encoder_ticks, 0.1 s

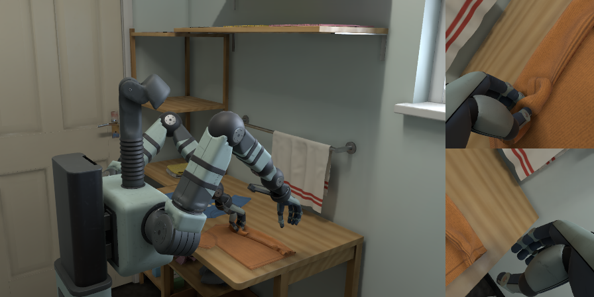R joints 160 7 13 117 11 -7 -8, 515 -156 139, 0 -1 -100, 99 15 0, 30, tips 13 18 105, 17 61 105, 4 60 105, -10 62 102. L joints 133 9 38 117 41 15 7, 501 91 19, 0 0 -100, -100 1 0, 0, tips 14 -40 99, 17 -51 104, 4 -49 103, -10 -50 102. Torso joints 565. Base. Camera -419 -1104 726, 56 79 -25, 82 -58 1
3864,2133,2199,3374,2168,1967,1959,30,13,18,105,17,61,105,4,60,105,-10,62,102,3560,2156,2485,3380,2510,2220,2129,0,14,-40,99,17,-51,104,4,-49,103,-10,-50,102,565,0,0,2048

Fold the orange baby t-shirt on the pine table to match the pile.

3864,2133,2199,3373,2168,1966,1959,30,13,18,105,18,61,105,4,61,105,-10,62,102,3557,2152,2485,3373,2512,2217,2133,0,17,-58,89,17,-33,97,4,-43,101,-10,-47,102,565,0,0,2048
